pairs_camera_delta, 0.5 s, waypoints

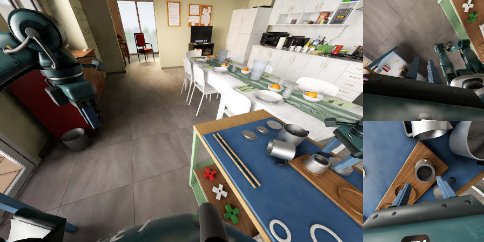R 563 136 449, -2 78 62, 33 -58 74, 66. L -257 1 351, -1 79 62, 82 36 -44, 23. Base. Head 11 39. Camera 1314, 0 -78 -62

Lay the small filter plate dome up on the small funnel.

R: position x=+88 y=+63 z=-76 rotation rx=-0.2 ry=+6.9 rz=+5.5 grip=+2 | L: position x=+0 y=+0 z=+0 | base forward=+0 left=+0 turn_left=+0.0
